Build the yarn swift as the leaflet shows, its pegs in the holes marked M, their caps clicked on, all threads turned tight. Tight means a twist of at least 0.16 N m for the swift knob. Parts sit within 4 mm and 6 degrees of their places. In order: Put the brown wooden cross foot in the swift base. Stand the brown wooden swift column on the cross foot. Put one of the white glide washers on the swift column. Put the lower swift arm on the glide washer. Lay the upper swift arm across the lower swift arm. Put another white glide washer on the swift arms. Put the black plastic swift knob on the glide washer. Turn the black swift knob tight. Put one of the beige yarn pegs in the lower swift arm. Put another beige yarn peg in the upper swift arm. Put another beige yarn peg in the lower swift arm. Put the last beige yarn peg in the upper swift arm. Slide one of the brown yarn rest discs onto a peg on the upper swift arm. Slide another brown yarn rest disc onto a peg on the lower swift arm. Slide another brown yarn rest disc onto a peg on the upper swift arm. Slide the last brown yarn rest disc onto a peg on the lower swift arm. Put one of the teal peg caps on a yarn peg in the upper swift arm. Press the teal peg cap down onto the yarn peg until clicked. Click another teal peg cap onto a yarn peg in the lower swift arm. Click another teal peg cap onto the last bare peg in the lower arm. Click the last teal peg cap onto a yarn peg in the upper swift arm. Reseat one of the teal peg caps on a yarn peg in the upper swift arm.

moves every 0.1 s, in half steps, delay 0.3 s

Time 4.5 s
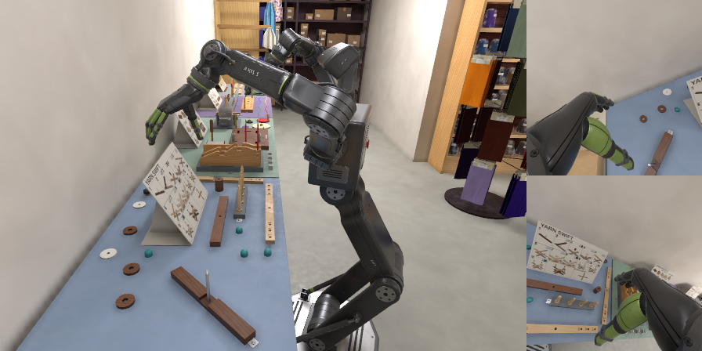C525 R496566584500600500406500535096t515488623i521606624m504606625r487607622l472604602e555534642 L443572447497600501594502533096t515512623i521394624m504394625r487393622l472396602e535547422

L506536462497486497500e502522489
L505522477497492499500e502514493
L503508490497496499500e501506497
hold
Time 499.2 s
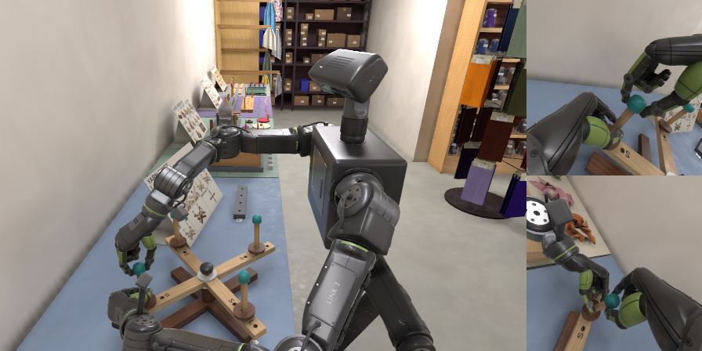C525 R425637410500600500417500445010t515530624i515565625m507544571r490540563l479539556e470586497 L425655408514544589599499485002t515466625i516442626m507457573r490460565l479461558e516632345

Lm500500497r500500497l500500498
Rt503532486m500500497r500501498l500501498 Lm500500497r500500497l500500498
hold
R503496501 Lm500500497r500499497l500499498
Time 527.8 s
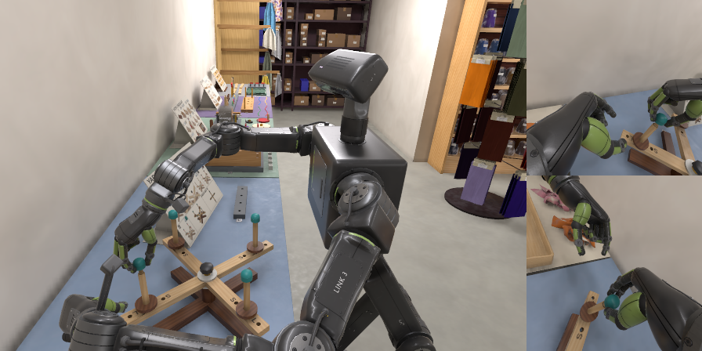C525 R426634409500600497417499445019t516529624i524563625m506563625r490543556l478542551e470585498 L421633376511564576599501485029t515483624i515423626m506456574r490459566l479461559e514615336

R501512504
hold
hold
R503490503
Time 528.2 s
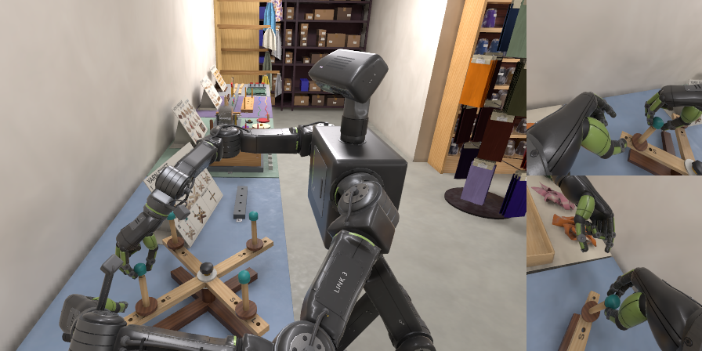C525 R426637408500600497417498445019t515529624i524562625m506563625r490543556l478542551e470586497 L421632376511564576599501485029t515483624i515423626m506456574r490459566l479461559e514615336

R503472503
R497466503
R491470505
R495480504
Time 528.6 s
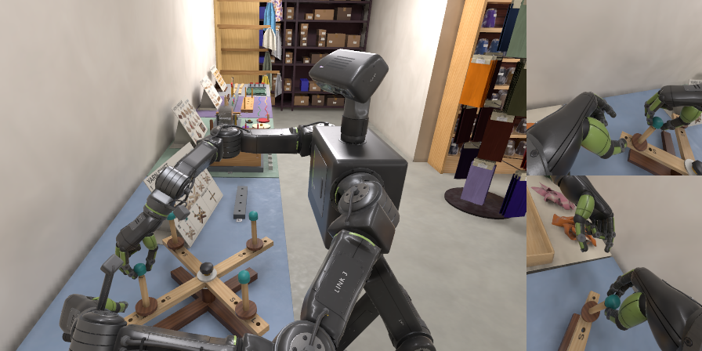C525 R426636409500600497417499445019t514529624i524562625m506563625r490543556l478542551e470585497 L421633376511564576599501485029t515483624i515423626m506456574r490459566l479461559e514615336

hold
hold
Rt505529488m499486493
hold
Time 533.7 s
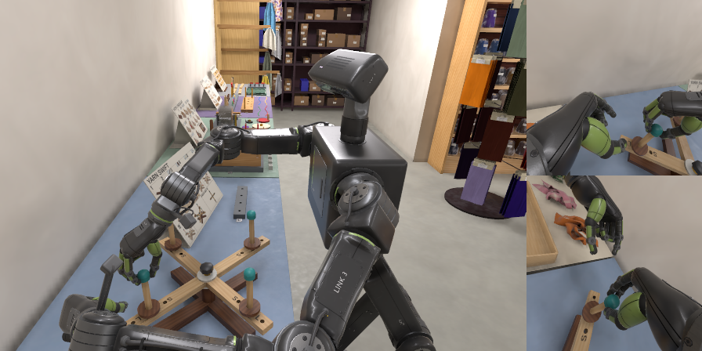C525 R429638405498600499417498445019t517529624i524562626m506562625r490543556l478542551e471585494 L421633376511564576599501485029t515483624i515423626m506456574r490459566l479461559e514615336

Rt499500500i500499500m500499500
Rt500498500i500502500m500502500
Rt500497500i500504500m500504500
Rt500496500i500507500m500506500r500499502l500499501
Ri499506500m500506500r500497503l501498505
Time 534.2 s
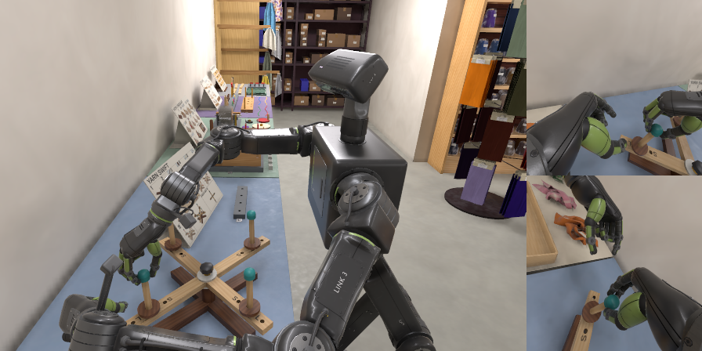C525 R429638405498600500417498445022t516526624i525563626m506563625r490543556l478542551e471585494 L421633376511564576599501485029t515483624i515423626m506456574r490459566l479461559e514615336

Rt499499500i499503500m500503500r500499505l500499503
R503496503t499501500r500499503l501498506
R503494503r500501505
R503492503r500499505
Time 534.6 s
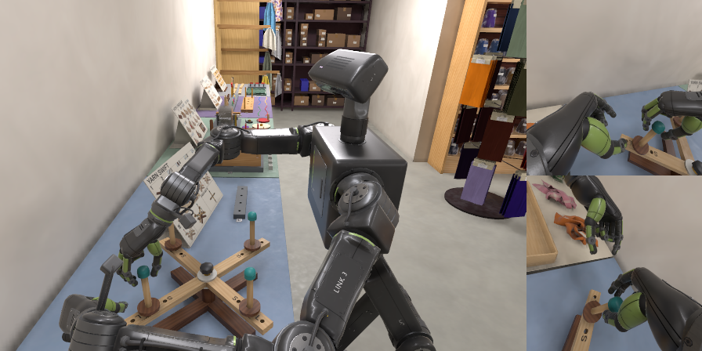C525 R429638405498600500417498445032t516523624i524570626m506570625r490541559l478540554e471585494 L421633376511564576599501485029t515483624i515423626m506456574r490459566l479461559e514615336

R503484501l500500502
R503474501r500500502
R503468501r500500501
R503466503
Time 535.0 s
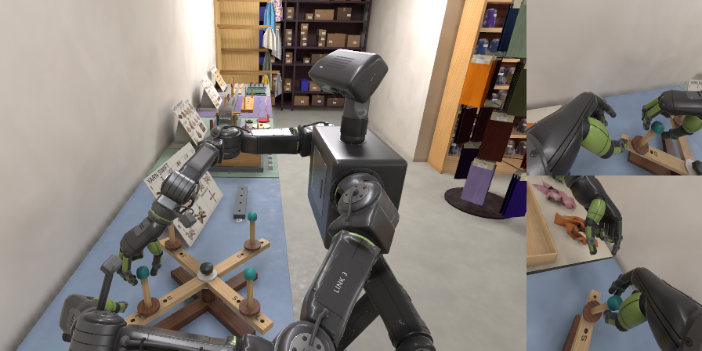C525 R429637405498600500417498445031t515524624i523570626m506570625r490540565l479539559e471585494 L421633376511564576599501485029t515483624i515423626m506456574r490459566l479461559e514615336

R503474503
R501486504i500499500
hold
hold
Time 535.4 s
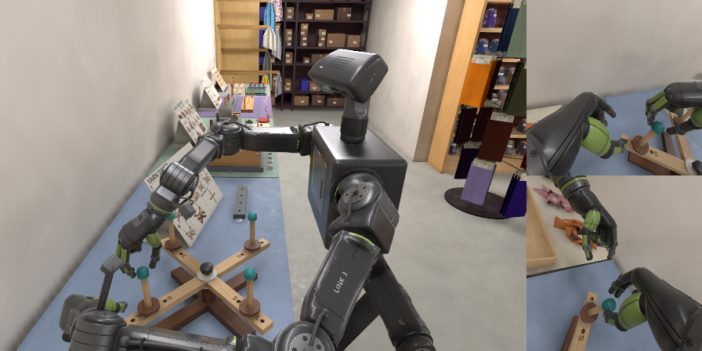C525 R429631405497600499417498445031t515524624i523570626m506570625r490540566l478539559e471581494 L421633376511564576599501485029t515483624i515423626m506456574r490459566l479461559e514615336

hold
R503496503t500505500i500494500m500495500
R502496506
R501496508i500493499m500495500
R501498508t500504500i500493499m500495500
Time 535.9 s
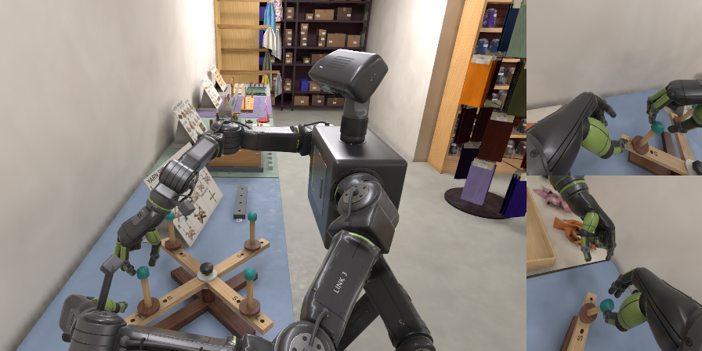C525 R429631405498600500417498445028t515525624i523568626m506569625r490540566l478539559e471581494 L421633376511564576599501485029t515483624i515423626m506456574r490459566l479461559e514615336

Rt500504500i500494500m500495500
R502498506m500495500
Rt500504500i500497500m500495500
Rt500504500m500496500
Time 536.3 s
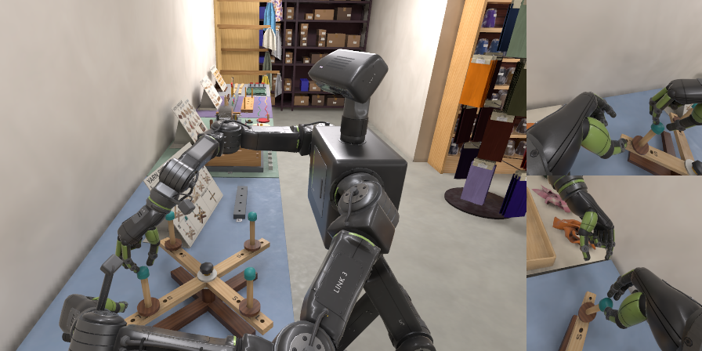C525 R429630406497600499417498445015t515531624i523559625m506562625r490540566l478539559e471581495 L421633376511564576599501485029t515483624i515423626m506456574r490459566l479461559e514615336

Rt500504500
Rt500503499i500498499m500498499
R503504501t500510497i499495498m500495498r500500498l501500498
R503510501t500503499i500499499m500498499r499500500l501500500
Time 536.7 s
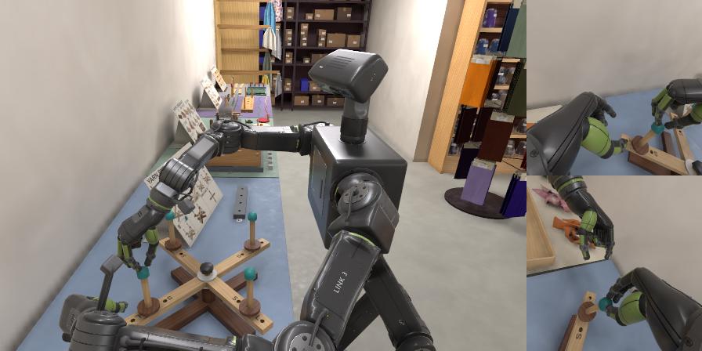C525 R429630406497600500417498445006t516535624i523556625m506557625r490540566l478539559e471581495 L421633376511564576599501485029t515483624i515423626m506456574r490459566l479461559e514615336

R503514501t500507498i499497499m500497499r500500499l500500499
R500514500t500502500i500499500m499500500r500500498l500501498
R498518501i500499500r500500497l500500498
R500522500l500501498
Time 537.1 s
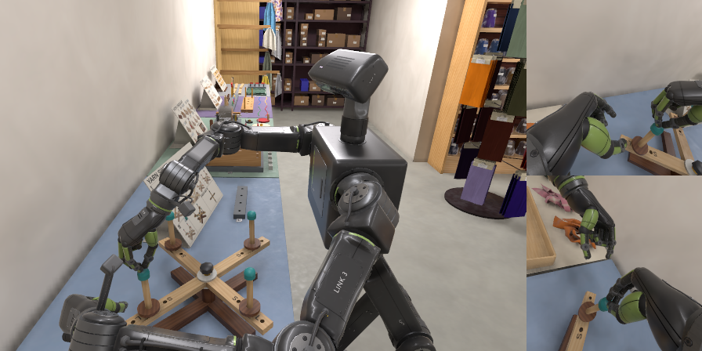C525 R429632406497600499417498444000t516541623i523554624m506554624r490540565l479539559e471582495 L421633376511564576599501485029t515483624i515423626m506456574r490459566l479461559e514615336

R501524502r500501498l500500498
R503528503r500501498
R504530505r500501498l501500498
R504532507r500501498
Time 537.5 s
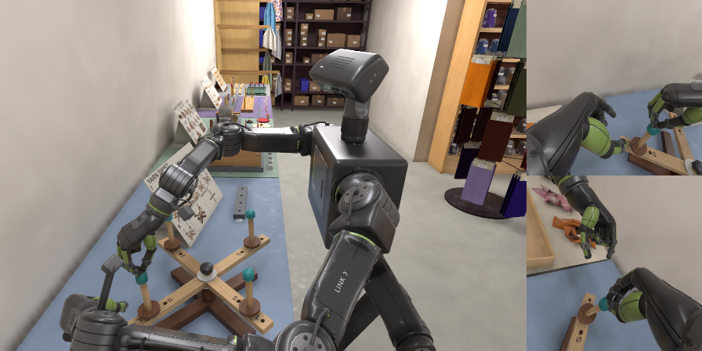C525 R428634405497600499417496444000t516543623i524555625m505553624r490541562l478540556e471583494 L421632376511564576599501485029t515483624i515423626m506456574r490459566l479461559e514615336

R504534507t500499500r500501498l500501498
R504536507r500501498
hold
hold
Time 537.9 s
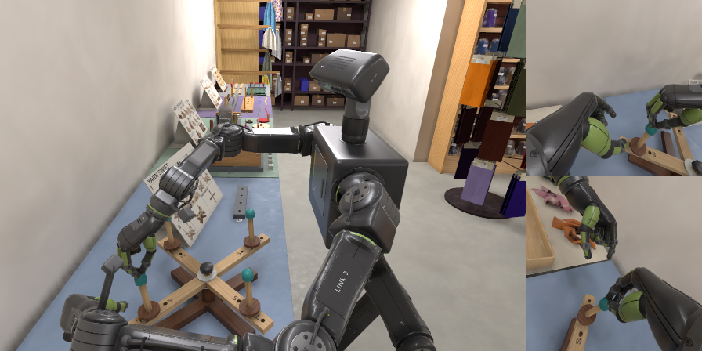C525 R428635405496600498417496444000t516543622i524556625m505554623r490542559l479540554e471584494 L421632376511564576599501485029t515483624i515423626m506456574r490459566l479461559e514615336

R505522509r500500501l501500501
R505508509r500499501
R507496508r500499502
R510484509l500499501
R510476509
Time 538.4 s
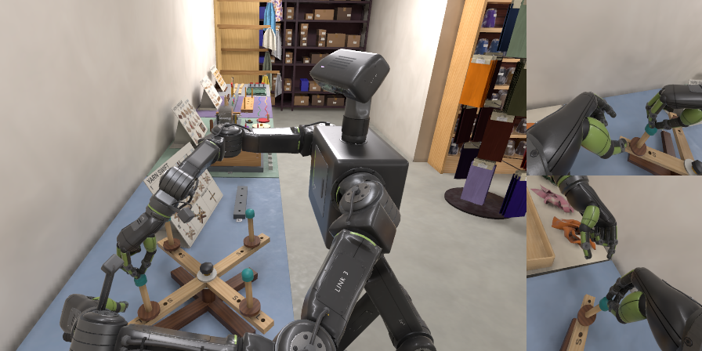C525 R428634405496600498417496444000t516543622i524555625m505554623r490542559l479541553e471583494 L421633376511564576599501485029t515483624i515423626m506456574r490459566l479461559e514615336

R507472508t500501500
R506480504
Rt500495502i500503501m501503502r500499505l500499504
R503496501
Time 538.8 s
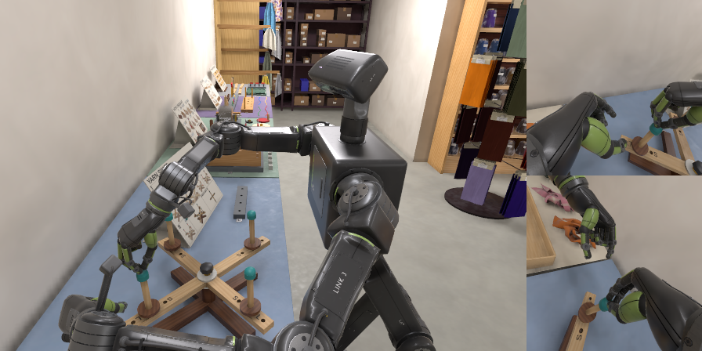C525 R429631406497600499417498445000t515542623i523553624m505553624r490541560l479540554e471581495 L421633376511564576599501485029t515483624i515423626m506456574r490459566l479461559e514615336

Rr500499505
Rm500501500l501500502
hold
hold
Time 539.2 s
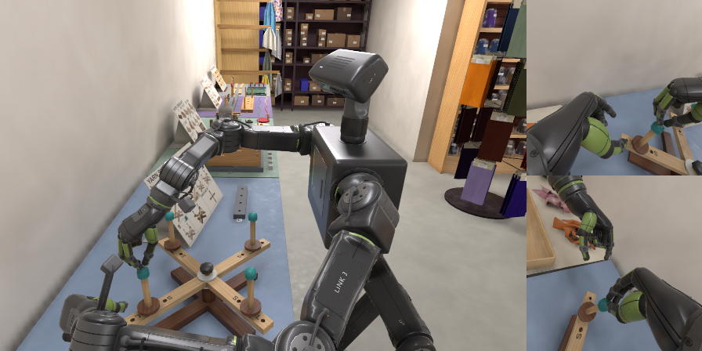C525 R429629406497600500417498445003t515538624i523556625m506556625r490540565l478539558e471580495 L421633376511564576599501485029t515483624i515423626m506456574r490459566l479461559e514615336

hold
hold
hold
R504470505t500496500i500504500m500504500 L514480493494500500500t500503500i500496500
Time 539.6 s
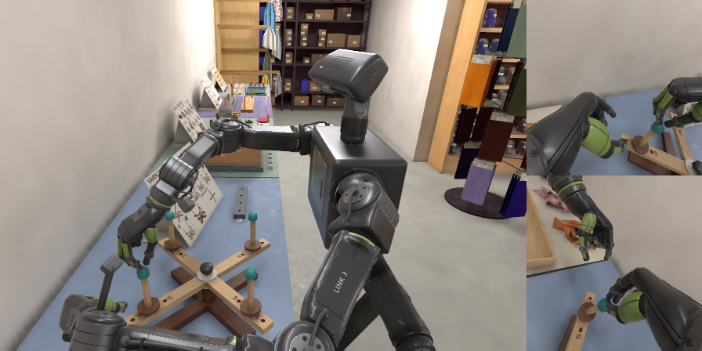C525 R429629406497600500417498445004t515537624i523556625m506556625r490540566l479539559e471580495 L421632376511564576599501485029t515483624i515423626m506456574r490459566l479461559e514615336

R506446513t500485500i500516500m500516500 L526462485488500502500t500512500i500487500
R514442548500504500500t500473500i500527500m500521500 L533450480484500503500
R525456585500508500500t500472500i500525501m500524501 L535450479484500501500
R529466609500512500500i500519500m500520500 L533448480484500501500
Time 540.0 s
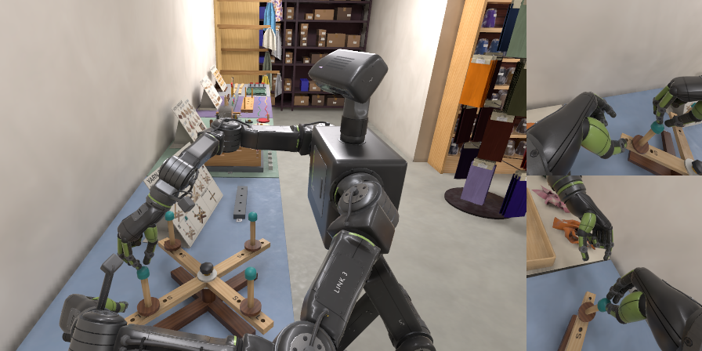C525 R429626407498600499417498445008t515535625i523558625m506558625r490540566l479539559e471577496 L422630374511566574599501485031t515485624i515421626m506456574r490459566l479461559e516612333

R530474617499512498500 L531450481484500501500
R530478619499512498500 L533452478484500501500
R531478616501512497500i500501500 L532452476484500501500
R533478614501512497500 L529458480486500503500
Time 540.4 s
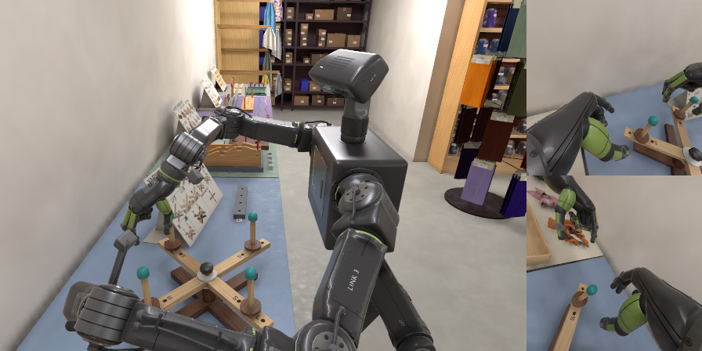C525 R434617424497600499413497450065t515506625i523587626m506586626r490540566l479539559e472572516 L429620369509575566599501485047t515495624i515411626m506456574r490459566l479461559e521606329

R533478615501512497500 L523466486488500502500
R532478618501512497500 L513480494
R530478619501512497500
R530478617501512497500
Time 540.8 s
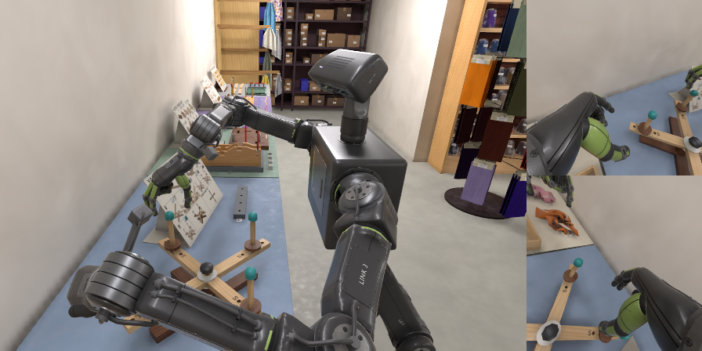C525 R440613449498600499409498458070t515505625i523589626m506590625r490540566l479539559e478570539 L435611364508581557599500485047t515496624i515411626m506456574r490459566l479461559e525601326

R531478616501512497500
R531478616501512497500
R532478618502512499500
R531476616500512500500
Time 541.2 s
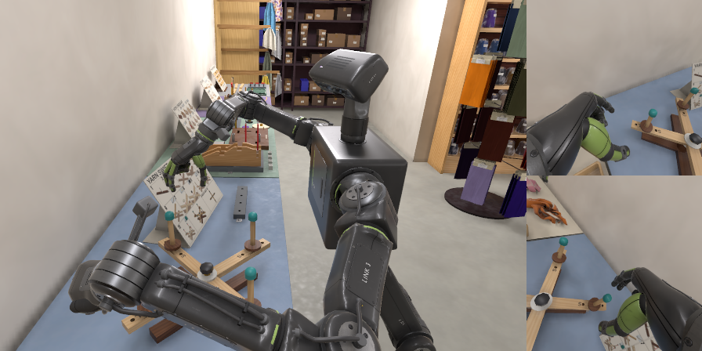C525 R446608473499600500406499466070t515505625i523589626m506590625r490540566l479539559e490570559 L436610363508583556599500485047t515496624i515411626m506456574r490459566l479461559e525601326

R530478612499510498500
R528480600501510497500
R525484585501508497500 L503498501
R518486564500506500500
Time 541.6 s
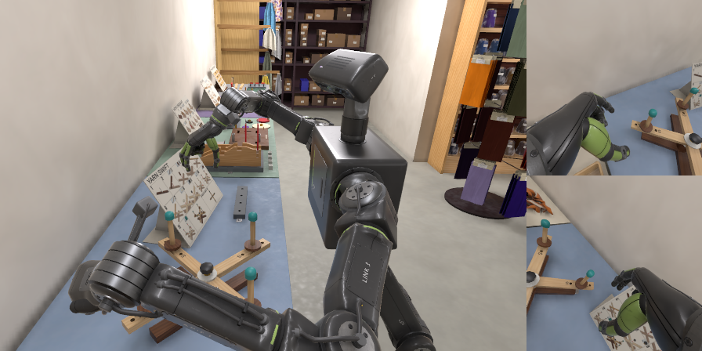C525 R453603498499600500403499475070t515505625i523589626m506590625r490540566l479539559e508574575 L436610363508582556599500485047t515496624i515411626m506456574r490459566l479461559e525601326

R512490547500506500500
R507494525
hold
hold
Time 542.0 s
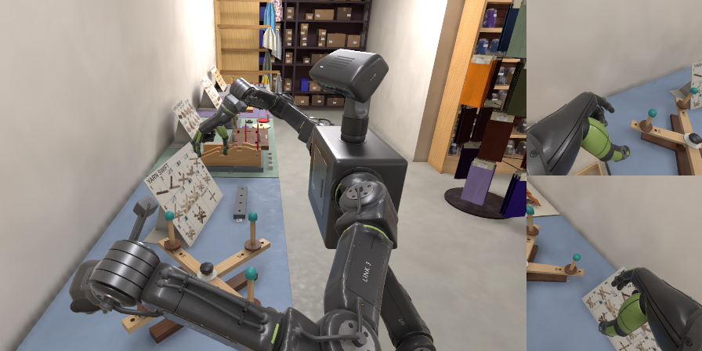C525 R457600514499600499402499480070t515505625i523589626m506590625r490540566l479539559e520578582 L436610364508583556599500485047t515496624i515411626m506456574r490459566l479461559e525601326

hold
hold
R504498501
hold
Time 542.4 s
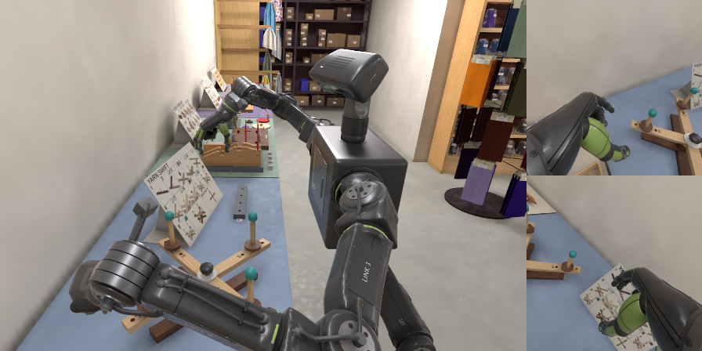C525 R458600516500600500402500481070t515505625i523589626m506590625r490540566l479539559e520578582 L436610363508583556599500485047t515496624i515411626m506456574r490459566l479461559e525601326

hold
hold
hold
hold
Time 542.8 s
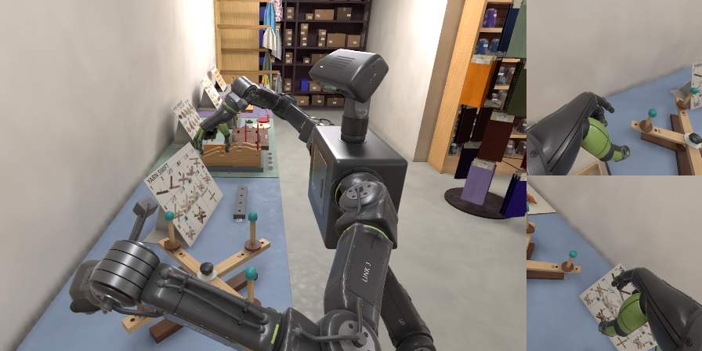C525 R458600516500600500402500481070t515505625i523589626m506590625r490540566l479539559e521578582 L436610364508583556599500485047t515496624i515411626m506456574r490459566l479461559e525601326

hold
hold
hold
hold
